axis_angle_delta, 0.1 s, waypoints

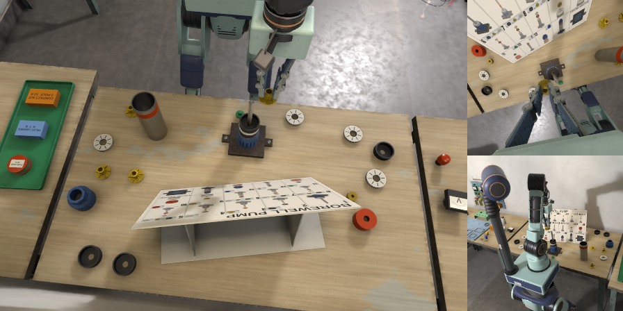R 412 135 262, 0 0 -100, -4 -100 0, 16. Base. Camera 799 93 784, -40 -3 -92, -10 99 1

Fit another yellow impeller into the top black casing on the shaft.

position: -0.2 -2.0 -0.1; rotation: -0.30 0.24 0.92 1.3; gripper: 1.3
base: 0.0 -0.1 0.0
